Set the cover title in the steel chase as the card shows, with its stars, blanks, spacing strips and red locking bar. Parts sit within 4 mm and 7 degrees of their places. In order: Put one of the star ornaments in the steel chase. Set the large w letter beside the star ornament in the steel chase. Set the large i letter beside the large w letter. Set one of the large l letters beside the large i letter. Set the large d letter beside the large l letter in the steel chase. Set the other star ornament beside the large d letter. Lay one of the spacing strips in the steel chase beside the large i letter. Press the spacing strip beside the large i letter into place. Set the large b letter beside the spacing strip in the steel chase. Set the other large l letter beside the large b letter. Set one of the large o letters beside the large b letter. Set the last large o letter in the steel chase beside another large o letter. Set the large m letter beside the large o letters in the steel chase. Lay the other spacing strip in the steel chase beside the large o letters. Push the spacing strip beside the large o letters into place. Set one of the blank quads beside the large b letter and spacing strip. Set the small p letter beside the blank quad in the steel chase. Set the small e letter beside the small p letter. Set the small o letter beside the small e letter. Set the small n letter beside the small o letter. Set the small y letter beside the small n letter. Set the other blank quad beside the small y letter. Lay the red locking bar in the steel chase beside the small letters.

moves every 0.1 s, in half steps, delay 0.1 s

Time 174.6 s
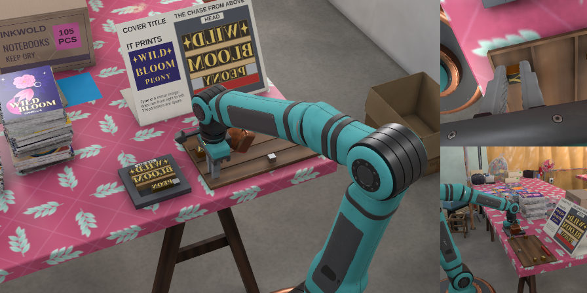C543 R493842597500600500459500591016

R480462491
R456472485
R432480476
R411482469
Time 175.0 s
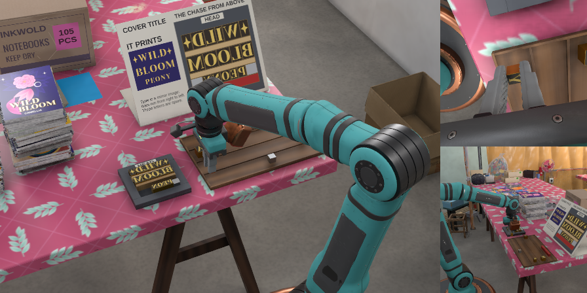C543 R489837596500600500459500591016

R394484463
R385490459
R380496459
R380502459
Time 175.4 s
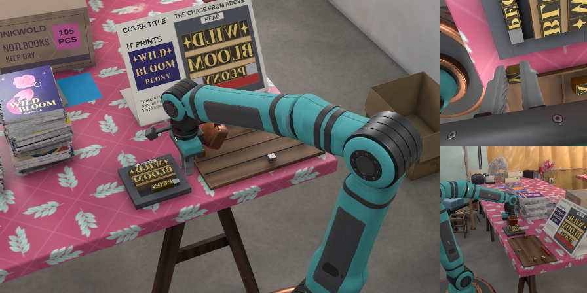C543 R473835591501600501459500591016

R386508462
R400510464
R417512469
R440510477
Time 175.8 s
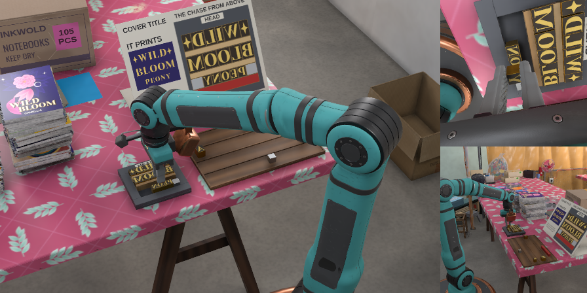C543 R456836585501600501459500591016

R461508485
R479504493
hold
hold
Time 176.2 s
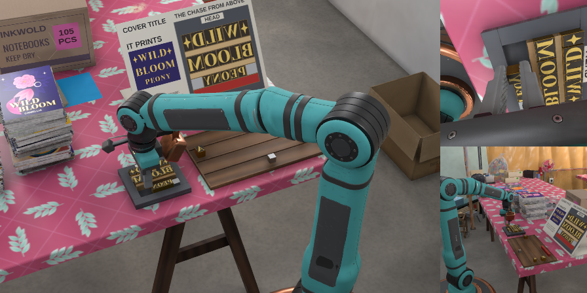C543 R450838583500600500459500591016

R501498498
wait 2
R501512498
R501524498
R503536499
